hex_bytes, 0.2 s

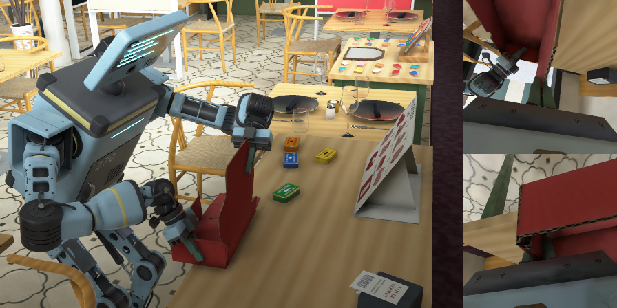R -117 880 1274, 50 85 -15, 29 0 96, 9. L 15 706 1437, -22 64 -73, 96 -1 -30, 2. Base. Camera 1692, -2 42 91, 100 4 0

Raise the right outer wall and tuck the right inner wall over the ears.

86B8038AE800800800F21800800800800800800FFF800800800
